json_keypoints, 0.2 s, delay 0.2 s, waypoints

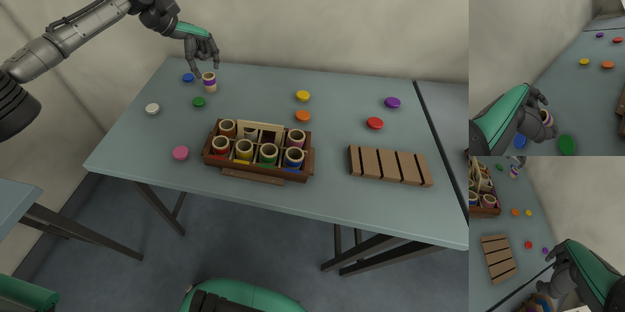R 519 -319 189, 9 -14 -99, 82 58 -1, 28, tips 15 17 124, 15 76 126, 7 44 74, -10 40 66, -21 39 60. L 666 243 93, -14 -22 -96, -85 52 1, 31, tips 15 -15 124, 15 -78 125, 6 -44 74, -10 -40 66, -22 -39 60. Base. Camera 158 20 429, 56 18 -81, 24 -97 -5
{"right": {"points": [507.2, -301.3, 307.0, 498.8, -332.5, 189.0, 538.2, -304.8, 188.7], "thumb": [14.7, 16.8, 124.3], "index": [15.2, 76.4, 125.7], "middle": [6.5, 43.6, 74.4], "ring": [-9.7, 40.3, 66.0], "little": [-21.0, 38.7, 59.8]}, "left": {"points": [683.2, 269.5, 209.2, 644.6, 256.0, 93.6, 687.8, 229.7, 93.3], "thumb": [15.1, -15.2, 124.5], "index": [15.3, -77.9, 125.5], "middle": [6.3, -43.7, 74.2], "ring": [-9.7, -40.5, 65.8], "little": [-21.6, -38.9, 59.7]}, "base": [0.0, 0.0, 0.000]}

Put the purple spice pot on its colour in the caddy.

{"right": {"points": [507.3, -301.2, 306.9, 498.5, -332.5, 188.9, 538.6, -304.3, 188.6], "thumb": [13.9, 17.1, 124.3], "middle": [6.5, 43.7, 73.7], "ring": [-9.7, 40.5, 65.4], "little": [-20.8, 38.6, 59.9]}, "left": {"points": [716.5, 284.0, 191.8, 678.7, 270.5, 75.8, 722.8, 244.6, 75.7], "thumb": [15.0, -15.2, 124.5], "index": [15.3, -78.2, 125.5], "middle": [6.3, -43.1, 74.4], "ring": [-9.8, -40.6, 65.0], "little": [-21.0, -39.0, 59.3]}, "base": [0.3, 0.2, 0.000]}
